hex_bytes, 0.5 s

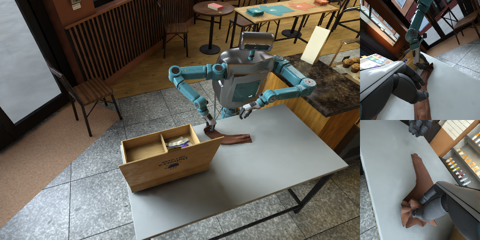R 195 1135 1052, -7 100 6, 73 9 -67, 1, tips 15 34 126, 20 50 126, 4 51 126. L 425 1045 1078, -23 97 -6, 94 24 22, 15, tips 15 -32 125, 21 -62 125, 4 -62 126. Base. Camera 1162, -1 70 71, 100 2 0

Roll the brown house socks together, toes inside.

8008157709537FC7FEFFF800800800800800800800800800800800800800800800D7A800800800800800800800800800800800800
